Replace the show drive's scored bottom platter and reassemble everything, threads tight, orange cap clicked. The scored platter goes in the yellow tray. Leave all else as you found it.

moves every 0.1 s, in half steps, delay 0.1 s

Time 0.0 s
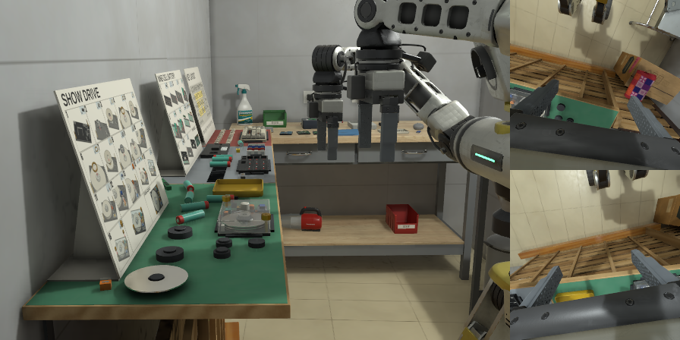C512 R540555542500600500506500400110e588503595 L546537449500600500506500400110e592495395

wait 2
R500498503500502500500
R500498510500506500500
R499496514500512503500
R500492520500516503500
R501492523500518503500e521496508
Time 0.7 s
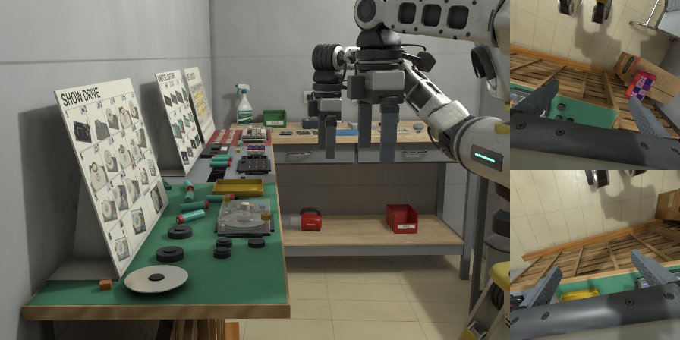C512 R540554544499600500499500400110e589503596 L546537449500600500506500400110e592495395

R500492530499522504500e526494509
R502488534498526503500e529498514
R504488538498530503500e530502517
R506490542498534503500e534504518
R508490546498538503500e538506519
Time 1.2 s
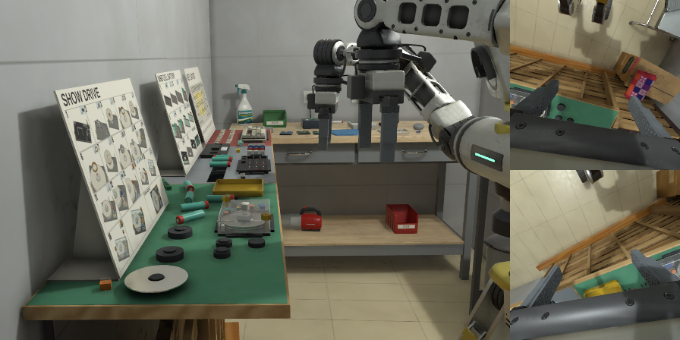C512 R541551553495600499475498403110e596503600 L546537449500600500506500400110e592495395

R510488547495540504500e540508520
R511490548492542504500e541512523
R513494550492544504500e542516524
R516496549490546503500e542520521
R517498548487546500500e542524521
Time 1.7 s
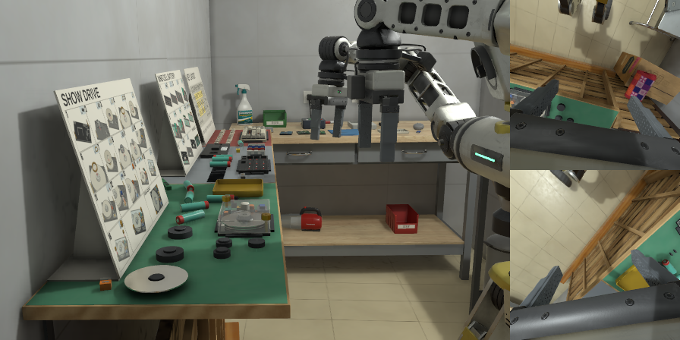C512 R544549567491599495439490422110e608506606 L546537449500600500506500400110e592495395

R518502543486548499500e538530523
R519506539484548498500e538534523
R518510536482548497500e535536521
R517514530481546496500e532542521
R515518524479546495500e525548521
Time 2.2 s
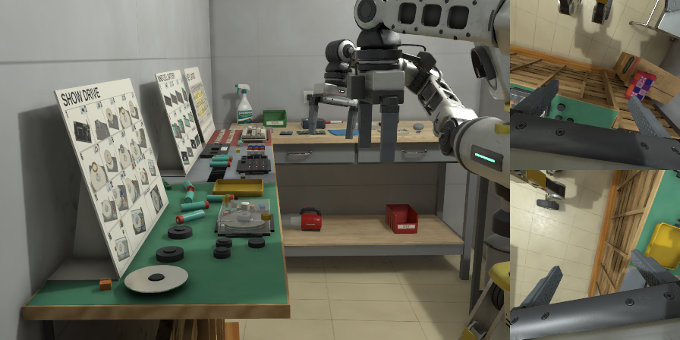C512 R549550578487598483410482460110e619515613 L546537449500600500506500400110e592495395

R514522515479544492500e518550519
R510524507477542491500e511548516
R506524499477538488500e504550515
R503524492478536486500e498552513
R499524484479534485500e492552511
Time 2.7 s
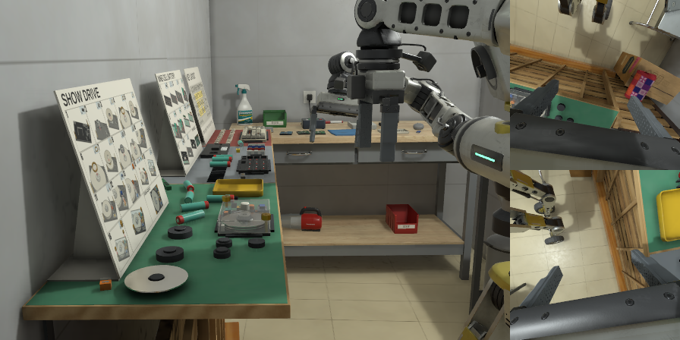C512 R551557580487594467401487502110e623529618 L546537449500600500506500400110e592495395

R497522478480530483500e481550509
R494520471482526481500e472546507
R492518464484524481500e468542506
R491512458487522480500e463534500
R491510456490520480500e460530497
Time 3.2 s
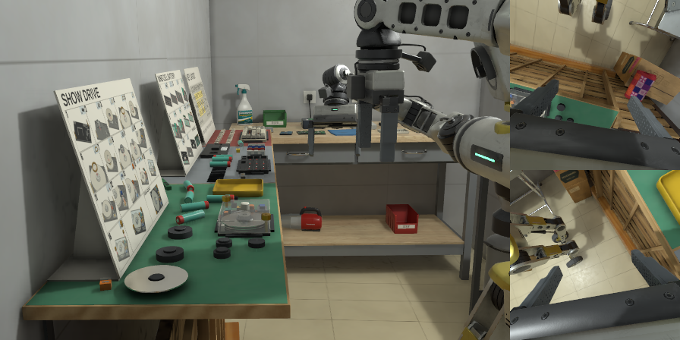C512 R550562572492589455405506530110e617542620 L546537449500600500506500400110e592495395

R491506456493520480500e456520495 Le502498501
R491502456497518480500e455512494
R491498451500518480500e450504490 Le500498500
R492498454504516481500e451496489 Le500502500
R494496458508516483500e454488488 Le500504500
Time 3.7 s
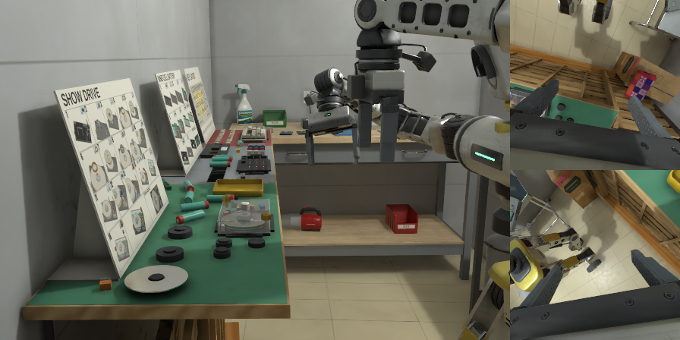C512 R548563560500588452414525545110e605547618 L546537449500600500506500400110e592495396

R496494462511516486500e459480485
R497492463512516487500e461480486
R498492469514516488500e460476483
R497492473517516490500e469468485
R499492477518518493500e473462483
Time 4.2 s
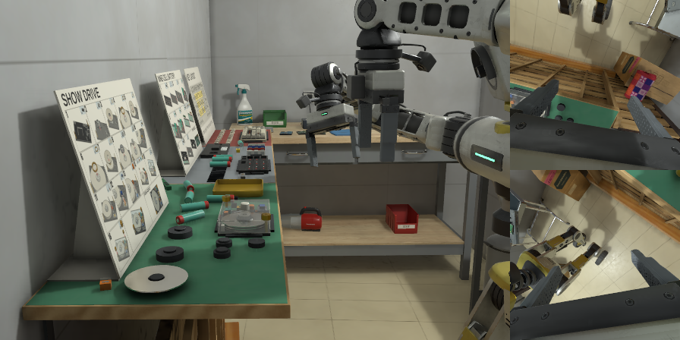C512 R547561550506593463426529561110e593542614 L546537449500600500506500400110e592495396

R501490481518518493500e476468485
R501490486519518494500e479464485
R500492490520520497500e485460484
R499490492518520499500e488466486
R499490494516518499500e491466486
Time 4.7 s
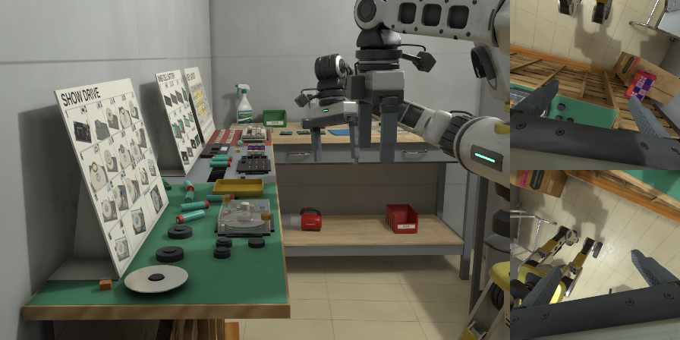C512 R547559545505598480441519578110e587532610 L546537449500600500506500400110e592495396

R500492500516516499500e495466486
R500492500514516501500e498470489
R500490500513516502500e498472489
R500492503513514502500e500474490
R500494503510512503500e502478491
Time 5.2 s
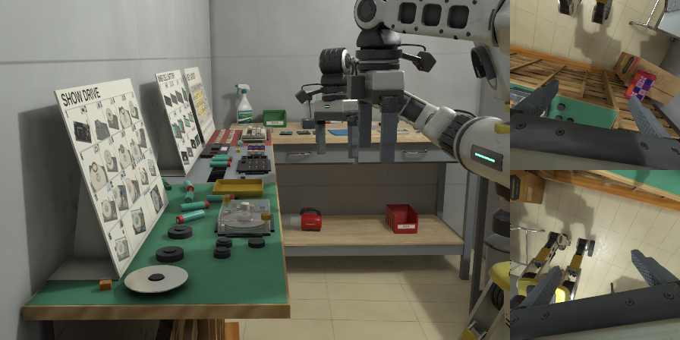C512 R547556545502600493454507589110e585523606 L546537449500600500506500400110e592495396

R500494503509510502500
R500494503506508502500
R500496503504506501500e502490497
R499498502503504500500
hold
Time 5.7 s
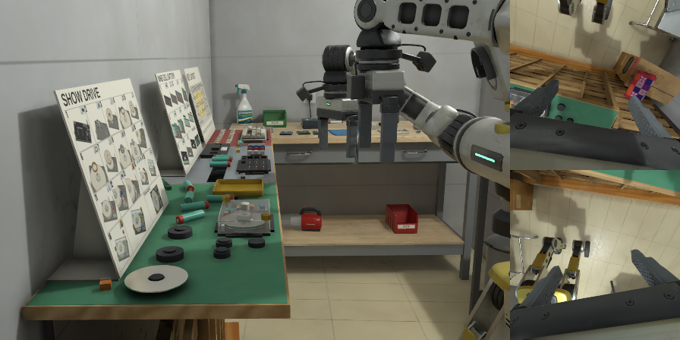C512 R547555546500600500461500592110e585519604 L546537449500600500506500400110e592495396

R500500500
hold
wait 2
R500496500 L500496500
R500482500e503480500 L500482500e498484499
R500466500e503462500 L500466500e498466499
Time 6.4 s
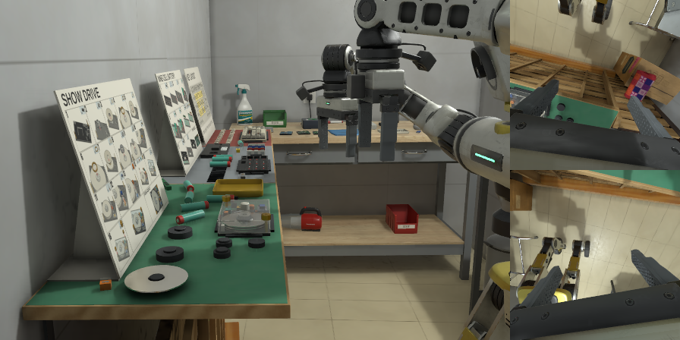C512 R547554546500600500462500592110e585518604 L546536449500600500506500400110e592495396

R500454500e500456500 L500454500e500456500
R500448500e500456497 L500448500e500456503
R500456500e500458500 L500454500e502460501
R500464500e500462500 L500462500e500462500
R500462500e500462500 L500462500e500462500
